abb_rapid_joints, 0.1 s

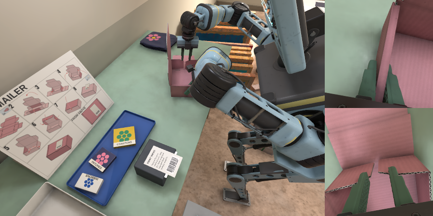R joints 143 52 -99 99 -78 93 -56, 534 -286 81, -1 1 -100, -97 -23 0, 30. L joints 149 -2 -108 104 81 -80 119, 484 -54 39, 50 10 -86, 23 -97 1, 9. Torso joints 264. Base. Camera 423 593 641, 19 -63 -75, -96 -27 -2
T_ROB_R: MoveAbsJ [143.4,51.5,-99.0,99.4,-77.6,92.9,-55.7], vmax, fine, tool0;
T_ROB_R: g_MoveTo 30.2;
T_ROB_L: MoveAbsJ [149.4,-1.8,-107.7,104.0,81.3,-80.5,119.4], vmax, fine, tool0;
T_ROB_L: g_MoveTo 9.2;
Set_torso [263.7];
Set_base [0.0,0.0,0.0];

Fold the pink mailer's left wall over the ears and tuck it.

T_ROB_R: MoveAbsJ [142.3,51.7,-99.8,99.6,-79.1,91.2,-55.9], vmax, fine, tool0;
T_ROB_R: g_MoveTo 29.6;
T_ROB_L: MoveAbsJ [148.7,-1.9,-108.1,103.3,81.1,-80.2,118.9], vmax, fine, tool0;
T_ROB_L: g_MoveTo 7.6;
Set_base [-0.1,0.1,0.0];
